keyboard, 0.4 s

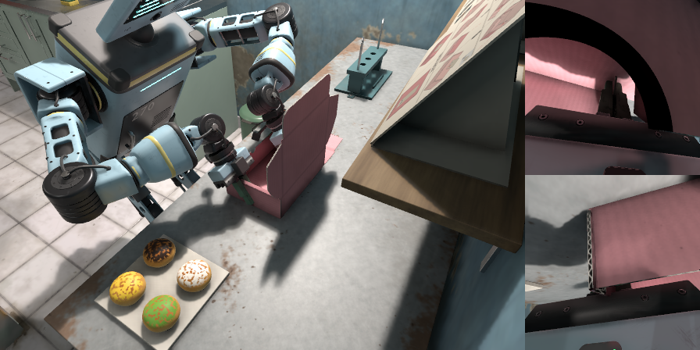R -51 634 607, 47 83 -31, 56 0 83, 9. L 104 639 775, 57 80 -21, 35 0 94, 2. Camera 657, -2 67 74, 100 3 0

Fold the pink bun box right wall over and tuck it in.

R> a1 r20 s2 z15 L> x2
